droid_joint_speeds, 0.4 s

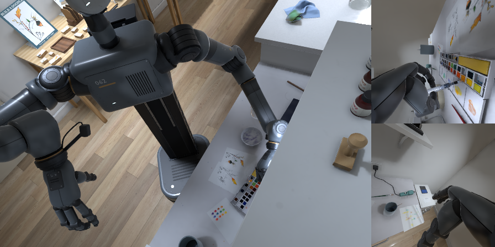R joints 76 69 -42 116 -107 94 -121, 494 -107 1258, 0 0 -100, 100 0 0, 96, tips 17 -13 122, 29 106 123, 6 107 125, -18 107 121. L joints -25 40 -2 79 -47 40 14, 434 420 812, 74 13 -66, -30 94 -15, 1, tips 18 -33 108, 25 -57 109, 6 -44 69, -13 -41 62. Torso joints 756. Base. Camera 710 230 1796, -56 -9 -82, 17 96 -22

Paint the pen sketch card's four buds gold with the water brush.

[0.00, 0.00, 0.00, 0.00, 0.00, 0.00, 0.00, 0.00, 0.000, 0.000, 0.000, 0.000, 0.000, 0.000, 0.000, 0.000, 0.000, 0.000, 0.000, 0.000, 0.05, -0.02, -0.01, -0.10, 0.02, 0.04, -0.05, 1.00, 0.000, 0.000, 0.000, 0.000, 0.000, 0.000, 0.000, 0.000, 0.000, 0.000, 0.000, 0.000, 0.000, 0.000, 0.000, 0.000]
